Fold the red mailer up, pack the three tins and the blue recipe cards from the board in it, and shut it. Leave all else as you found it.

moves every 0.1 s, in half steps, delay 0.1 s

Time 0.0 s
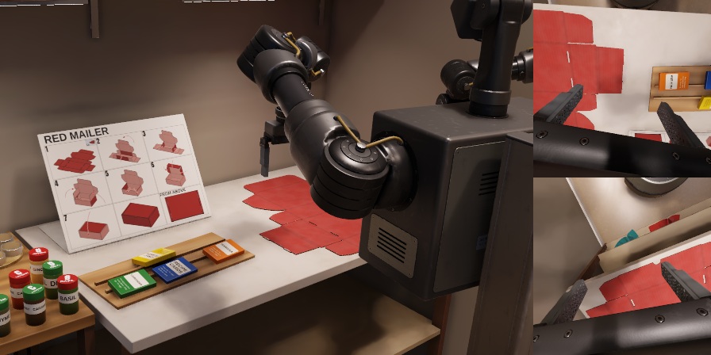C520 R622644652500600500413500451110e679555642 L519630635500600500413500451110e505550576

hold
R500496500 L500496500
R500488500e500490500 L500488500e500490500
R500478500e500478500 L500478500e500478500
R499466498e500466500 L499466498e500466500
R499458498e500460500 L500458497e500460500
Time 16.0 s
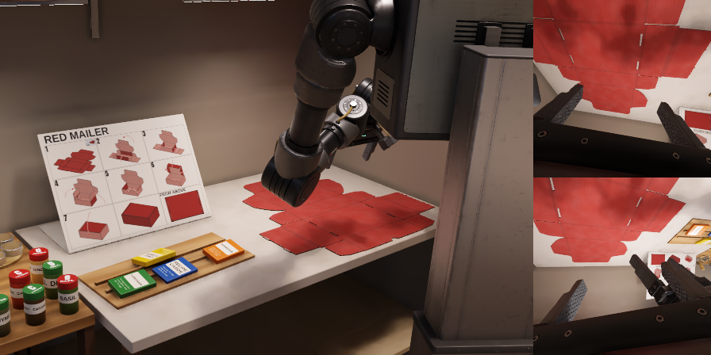C520 R585616665435571527462500408110e681594627 L559629658485589543412507454110e519615583

B503500506
B503500506
B504500507
B505500507
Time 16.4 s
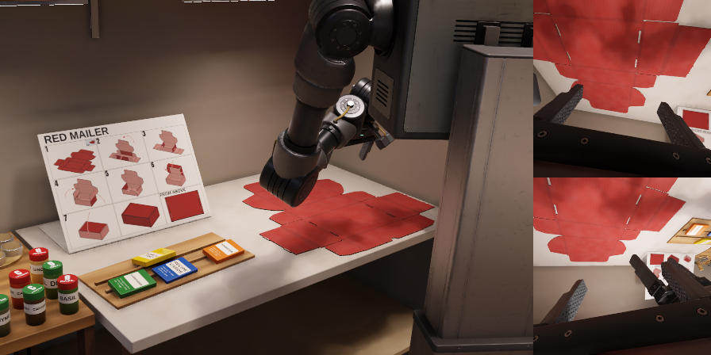C520 R583616666435571526463500407110e679594630 L557629658484589543412507452110e518615583

B504500508
B504500508
B505500508
B505500508
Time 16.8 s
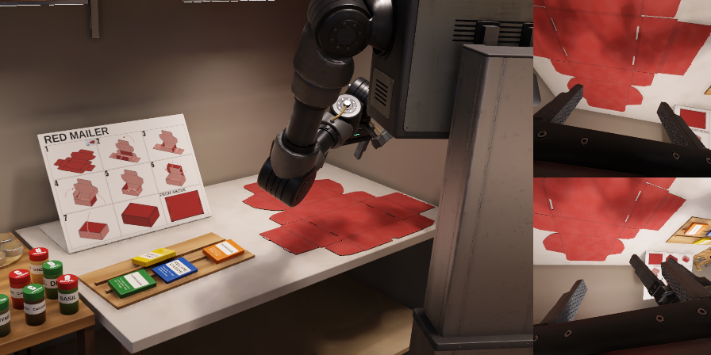C520 R579616668434571524466500406110e677594634 L553629659483589543414507450110e517615583

B505500509
B505500509
B506500509
B506500509
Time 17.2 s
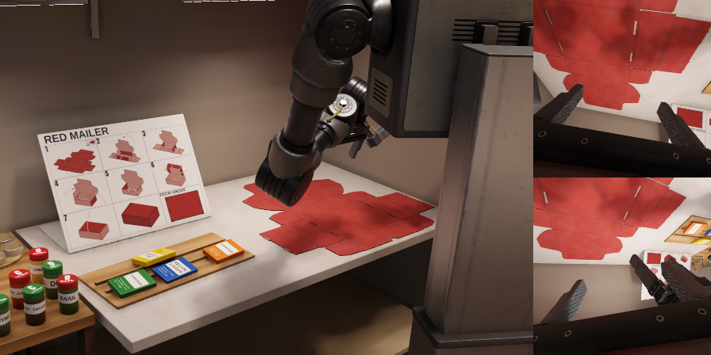C520 R576616669433571523468500405110e674594638 L550629660482589542415507448110e516615583

B505500509
B505500509
B506500510
B506500510
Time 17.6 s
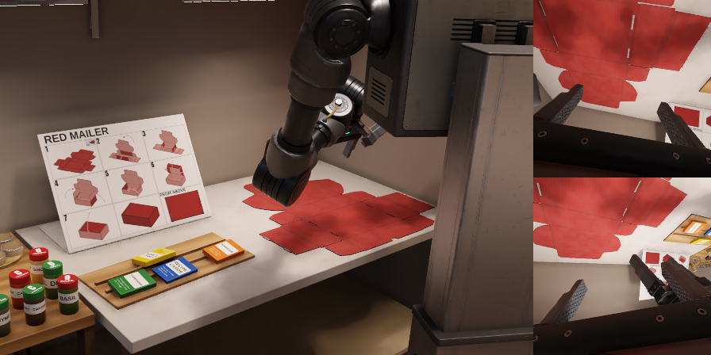C520 R572616671433571521471500404110e671594642 L546629661481589542416507446110e514615583

B505500509
B505500509
B505500509
B505500509
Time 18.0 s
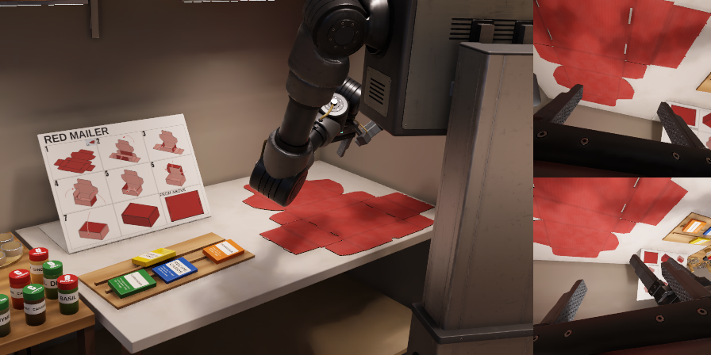C520 R568616672432571519473500404110e668594646 L543629662480589541418507444110e513615583

B505500508
B505500508
B504500507
B504500507
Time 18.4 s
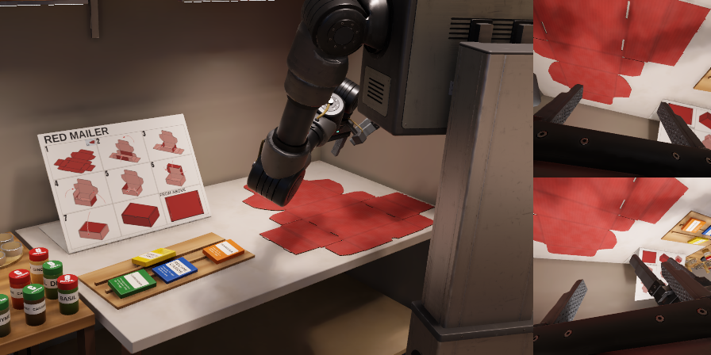C520 R565616673432571517475500403110e665594650 L540629662479589541419507442110e511615583

B504500507
B504500507
B504500506
B503500505
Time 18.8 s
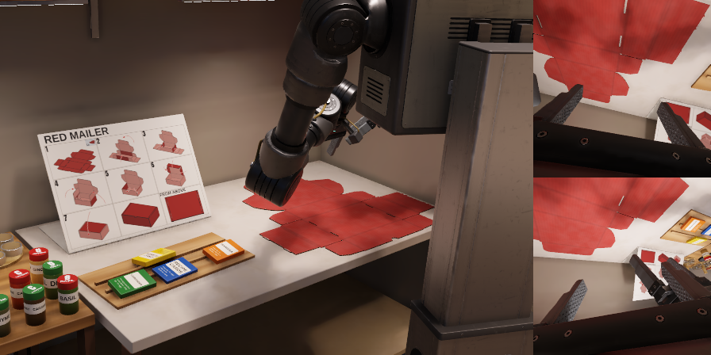C520 R562616674431571516477500403110e663594652 L537629663478589540420507440110e510615583

B503500505
B502500504
B502500504
B502500503
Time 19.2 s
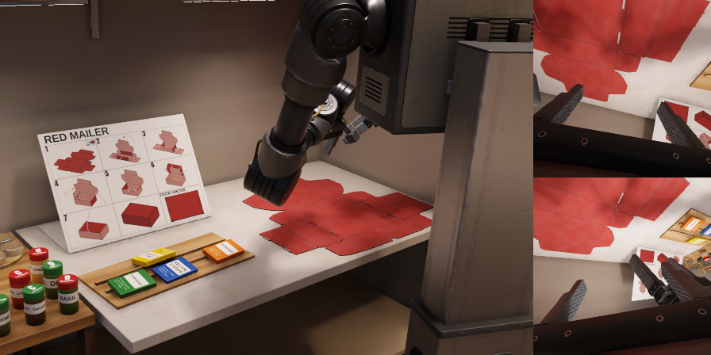C520 R560616675431571515479500402110e661594654 L535629663478589540421507439110e510615582

B502500503
hold
B501500501
hold
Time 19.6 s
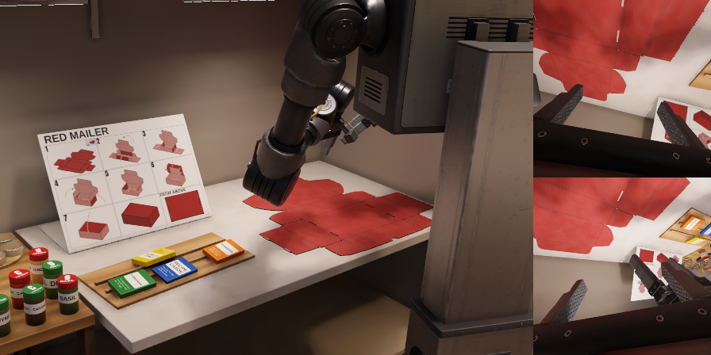C520 R559616675431571515479500402110e660594655 L534629663477589540422507438110e509615582

B502500503
B504500508
B506500511
B504500508
